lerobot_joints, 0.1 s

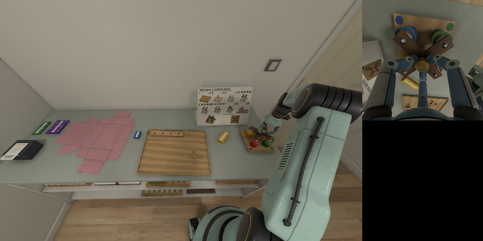R joints 41 50 74 4 53 167, 459 -411 126, 0 0 -100, -86 50 0, 23, tips 0 -19 146, 16 9 146, -18 12 146. Torso joints 315. Base. Head -8 48. Camera 47 199 766, 67 -9 -74, -13 -99 0
{"j1.pos": 41.3, "j2.pos": 50.0, "j3.pos": 73.6, "j4.pos": 3.5, "j5.pos": 52.8, "j6.pos": 166.8, "grip.pos": 17, "thumb_x.pos": 0.0, "thumb_y.pos": -19.3, "thumb_z.pos": 146.3, "index_x.pos": 15.8, "index_y.pos": 9.1, "index_z.pos": 146.1, "middle_x.pos": -18.2, "middle_y.pos": 11.6, "middle_z.pos": 146.2, "t1.pos": 315.1, "forward.pos": 0.0, "left.pos": 0.0, "turn_left.pos": 0.0, "pan.pos": -7.6, "tilt.pos": 47.6}

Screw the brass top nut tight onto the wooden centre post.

{"j1.pos": 41.2, "j2.pos": 49.7, "j3.pos": 74.0, "j4.pos": 3.5, "j5.pos": 52.7, "j6.pos": 164.9, "grip.pos": 6, "thumb_x.pos": 0.0, "thumb_y.pos": -8.3, "thumb_z.pos": 141.3, "index_x.pos": 1.8, "index_y.pos": 4.1, "index_z.pos": 139.1, "middle_x.pos": -5.2, "middle_y.pos": 1.6, "middle_z.pos": 139.2, "t1.pos": 315.2, "forward.pos": 0.1, "left.pos": 0.0, "turn_left.pos": 0.0, "pan.pos": -7.5, "tilt.pos": 47.6}
